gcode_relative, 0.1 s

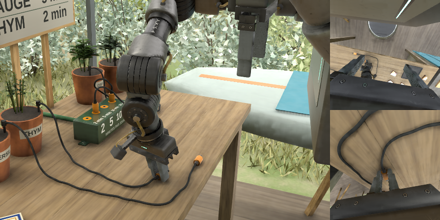R 441 -93 15, -13 -29 -95, 91 -41 0, 16. L 243 64 360, 0 0 -100, 12 99 0, 110. Camera 203 788 562, 23 -89 -39, -97 -26 2

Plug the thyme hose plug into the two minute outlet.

T1 G91 G1 X1.6 Y-1.3 Z8.3 A2.7 B-1.4 C-1.8 S0.0
